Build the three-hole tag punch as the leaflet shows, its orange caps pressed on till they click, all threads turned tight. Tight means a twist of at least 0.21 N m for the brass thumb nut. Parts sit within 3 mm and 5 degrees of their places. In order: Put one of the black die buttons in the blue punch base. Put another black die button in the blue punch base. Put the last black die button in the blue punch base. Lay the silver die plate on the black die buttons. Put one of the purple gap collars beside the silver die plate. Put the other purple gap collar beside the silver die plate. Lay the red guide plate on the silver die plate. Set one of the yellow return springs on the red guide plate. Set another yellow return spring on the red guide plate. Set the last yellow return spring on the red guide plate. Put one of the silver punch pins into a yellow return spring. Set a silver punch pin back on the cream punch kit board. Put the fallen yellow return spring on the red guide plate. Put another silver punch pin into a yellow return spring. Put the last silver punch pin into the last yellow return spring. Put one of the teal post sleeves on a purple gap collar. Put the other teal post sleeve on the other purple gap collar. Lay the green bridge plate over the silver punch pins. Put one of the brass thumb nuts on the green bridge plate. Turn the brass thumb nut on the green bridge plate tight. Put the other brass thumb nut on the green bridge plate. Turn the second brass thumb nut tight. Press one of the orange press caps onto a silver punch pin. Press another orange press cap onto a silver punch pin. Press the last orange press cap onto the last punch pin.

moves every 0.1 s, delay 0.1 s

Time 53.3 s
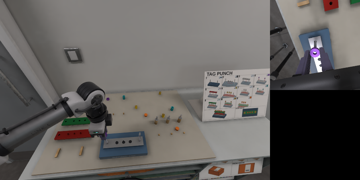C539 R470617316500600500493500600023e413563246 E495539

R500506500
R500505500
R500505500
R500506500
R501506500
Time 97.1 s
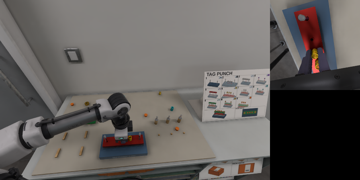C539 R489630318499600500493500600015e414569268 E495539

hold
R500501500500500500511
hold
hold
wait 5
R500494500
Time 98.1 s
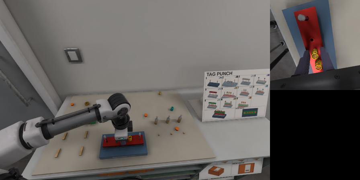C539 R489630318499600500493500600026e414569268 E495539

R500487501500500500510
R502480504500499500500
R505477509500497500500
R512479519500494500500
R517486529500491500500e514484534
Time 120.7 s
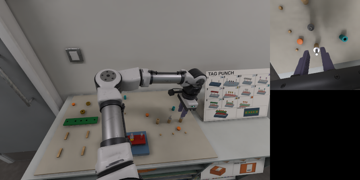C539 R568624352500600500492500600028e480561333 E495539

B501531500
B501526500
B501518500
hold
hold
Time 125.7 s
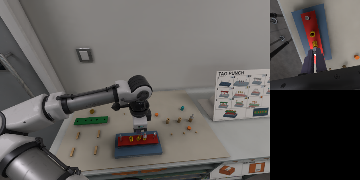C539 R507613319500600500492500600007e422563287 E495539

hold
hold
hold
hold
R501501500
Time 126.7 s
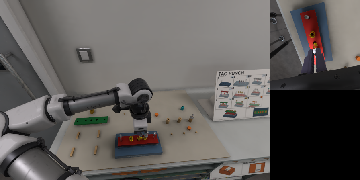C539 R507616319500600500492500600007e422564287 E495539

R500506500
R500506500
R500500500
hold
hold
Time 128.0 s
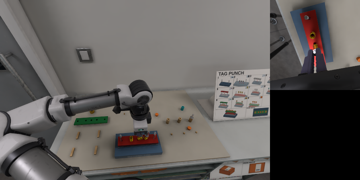C539 R507617319500600500492500600007e422565288 E495539

R500500501
R501499501
hold
hold
hold
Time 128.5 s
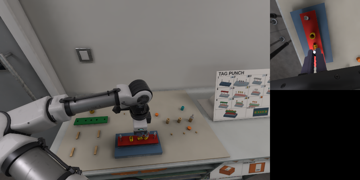C539 R507617319499600500492500600007e422565288 E495539

hold
R502501500
R502503500
R502505500
R501506500
R501509500
R501510500
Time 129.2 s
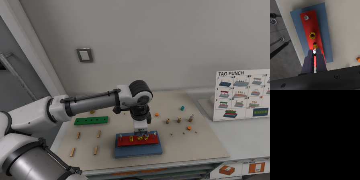C539 R507617319500600500492500600007e422565288 E495539

R501499500
R502498500
hold
hold
hold
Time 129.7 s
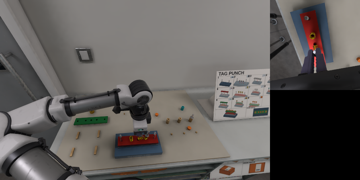C539 R507617319499600500492500600007e422565288 E495539

hold
R502502500
R502504500
R502506500
R502507500
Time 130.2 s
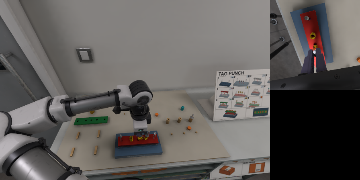C539 R507617319499600500492500600007e422565288 E495539

R502509500
R501500501500500500500
hold
hold
hold
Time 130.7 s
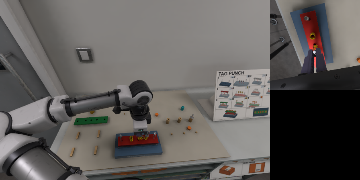C539 R507617319499600500492500600007e422565288 E495539

hold
hold
R502502500
R502503500500500498500
R502505500
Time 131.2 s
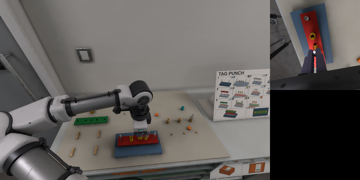C539 R507617319499600500492500600007e422566288 E495539

R503507500
R503508500
R501500501500500500500
R502500501
hold
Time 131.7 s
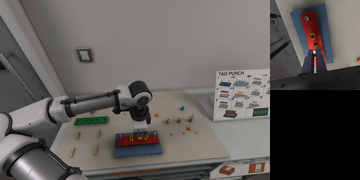C539 R507617319499600500492500600007e422566288 E495539

hold
hold
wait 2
R503503500
R503506499
R503508500
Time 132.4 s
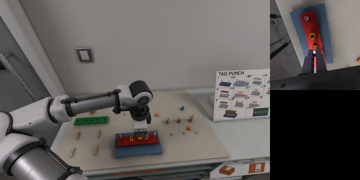C539 R507618319499600500492500600007e422566289 E495539

R502510500
R501500501500500500500
R502499500500500499500
hold
hold
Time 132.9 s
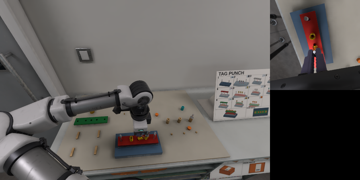C539 R506617319499600500492499600007e422566288 E495539

hold
hold
R503502500
R503504500
R503506500
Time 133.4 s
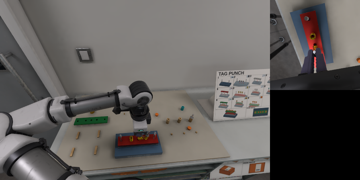C539 R507617319499600500492499600007e422566288 E495539

R503508501
R502509501500500498500
R501500501500500500500
R502499501500500500500
hold
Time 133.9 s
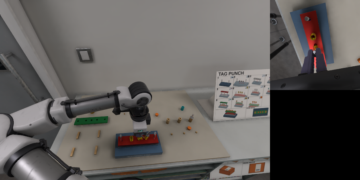C539 R507618318498600500492500600007e422566288 E495539

hold
hold
hold
R502502500500500499500
R502504500
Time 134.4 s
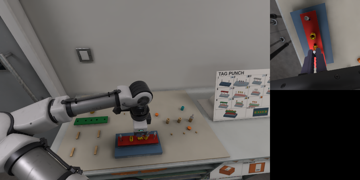C539 R507618319499600500492500600007e422566288 E495539

R502506501
R502507501
R502507502
R500507502
R499507502
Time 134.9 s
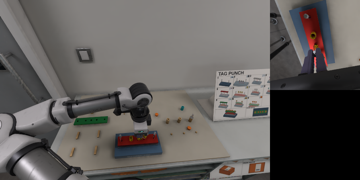C539 R507620318500600499493501600007e422568289 E495539

R499508502
R500500501500500500500
hold
hold
R500501501
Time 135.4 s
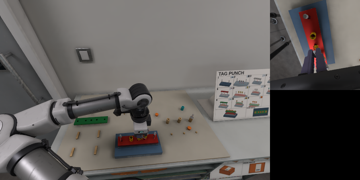C539 R507620318500600499493501600007e422569289 E495539

hold
hold
hold
hold
R499500502501499500500
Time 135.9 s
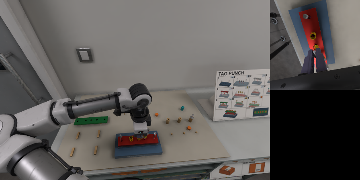C539 R507620318500600499493501600007e422569289 E495539

R499499502
hold
R500499503
R500500503
R500503503
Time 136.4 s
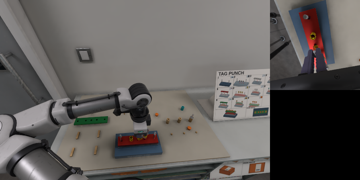C539 R507620319500600499493501600007e422569289 E495539

R500505502
R500507502
R500508502
R500500502
hold
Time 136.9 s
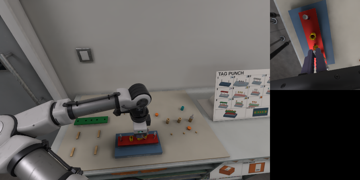C539 R507621319501600499493501600007e422569289 E495539

hold
R500501501501500500500
hold
hold
hold
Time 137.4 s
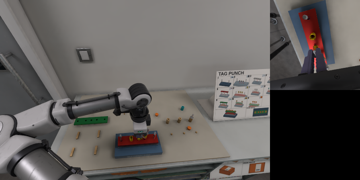C539 R507620319500600499493501600007e422569289 E495539

R501502502501499500500
R501504503
R500506503
R500508503
R500501501500500500500
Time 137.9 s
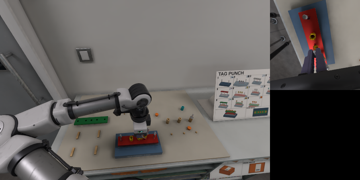C539 R507621319501600499493501600007e422570289 E495539

hold
hold
hold
hold
R499499501
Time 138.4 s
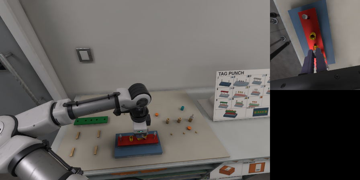C539 R507621319501600498494502600007e422570289 E495539

R498498501
R497498501
R497498500
R497498500
R497498500
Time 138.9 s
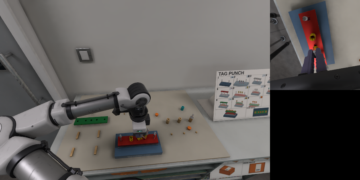C539 R506620319501600498493502600007e421570288 E495539

R497497500
R497497500
R497498500
R498498500
R499499500
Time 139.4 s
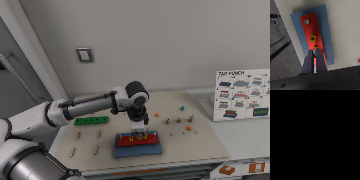C539 R505618318501600499493501600007e420570286 E495539

hold
hold
hold
R498498500
R497497500
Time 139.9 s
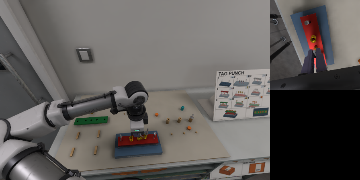C539 R504618318501600499493502600007e420570286 E495539

R496497500
R496497500
R496496500
R496496500
R496497500
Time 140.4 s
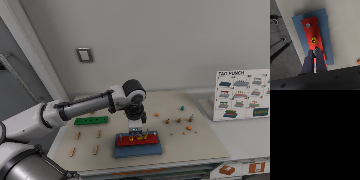C539 R502616318501600499493502600007e419570283 E495539

R496497500
R497496500
R497496500
R498495500
R499494500
